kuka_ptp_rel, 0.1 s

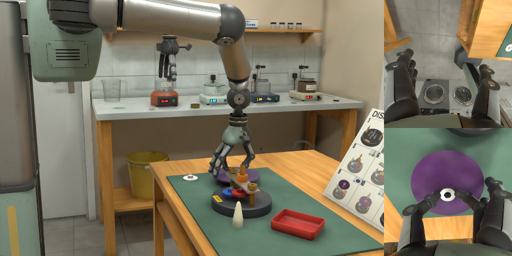R joints 86 7 -118 73 -62 4 -21, 550 -38 904, -1 -1 -100, -100 0 1, 26, tips 0 -24 144, 23 78 145, 0 20 146, -23 78 145. L joints -20 129 8 116 -58 25 -136, 441 430 1165, 0 0 -100, 0 -100 0, 126, tips 0 76 145, 23 -74 147, 0 -74 147, -23 -74 147. Torso joints 875. Base. Camera 59 -1200 1320, 28 94 -22, 96 -28 1

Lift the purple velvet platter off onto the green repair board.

R: PTP_REL {A1 -0.85, A2 -0.50, A3 -0.34, A4 -1.13, A5 0.54, A6 -0.15, A7 -0.41}
R: GRIP(10.8)
